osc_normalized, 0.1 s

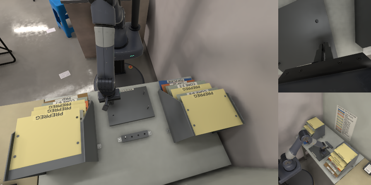R 492 -102 49, 0 -1 -100, 0 -100 1, 7. Base. Camera 812 -68 798, -42 17 -89, 22 97 8

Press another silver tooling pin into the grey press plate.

[0.001, -0.002, -0.003, 0.000, 0.000, 0.000, 1.00, 0.000, 0.000, 0.000]
